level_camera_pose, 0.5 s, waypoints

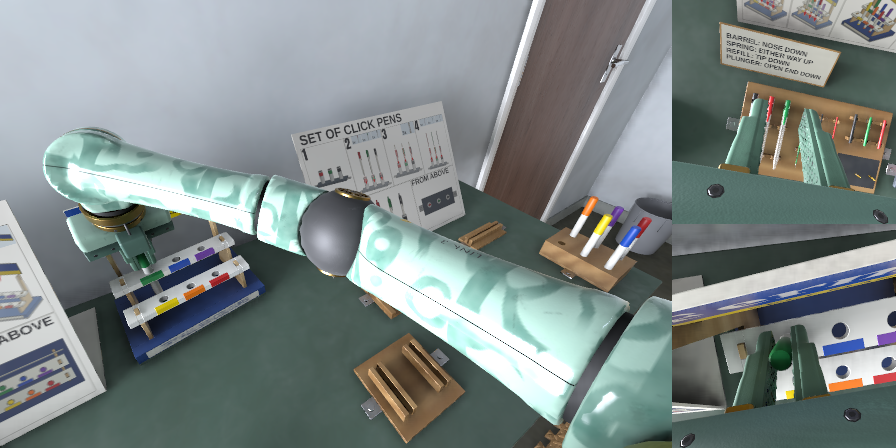R -318 352 376, -22 94 26, 76 0 65, 13. L -529 241 -89, -23 91 35, 83 0 55, 26. Base. Head -33 37. Camera 483, 0 60 80, 100 0 0
R420588344478594526576500565013 L368560228477591535583500555026 B500500500 E500500

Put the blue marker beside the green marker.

R421588344478594526576500565030 E501500
